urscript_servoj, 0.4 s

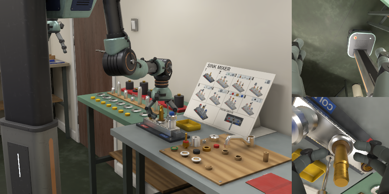R joints -5 7 90 6 -85 -105, 384 -279 52, 0 0 -100, -26 97 0, 43, tips 0 -31 129, 12 29 130, -12 29 130. L joints -43 141 119 -69 30 -52, 411 362 322, 0 0 -100, 0 -100 0, 126, tips 0 75 145, 12 -74 147, -12 -74 147. Torso joints 944. Base. Camera -973 -981 531, 84 48 -24, 50 -87 0
servoj([-0.0936, 0.1168, 1.5741, 0.1126, -1.4777, -1.8319]) # right
rq_move(168) # right
set_thumb([0.000, -0.031, 0.129]) # right
set_index([0.012, 0.029, 0.130]) # right
set_middle([-0.012, 0.029, 0.130]) # right
servoj([-0.7499, 2.4584, 2.0691, -1.2129, 0.5166, -0.9129]) # left
rq_move(0) # left
set_thumb([0.000, 0.075, 0.145]) # left
set_index([0.012, -0.074, 0.147]) # left
set_middle([-0.012, -0.074, 0.147]) # left
set_torso([0.944])
set_base([0.000, 0.000, 0.0000])

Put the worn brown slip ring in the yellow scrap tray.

servoj([-0.0901, 0.1139, 1.5526, 0.1095, -1.4582, -1.8342]) # right
rq_move(167) # right
set_index([0.012, 0.030, 0.130]) # right
set_middle([-0.012, 0.030, 0.130]) # right
set_base([0.000, 0.000, -0.0004])
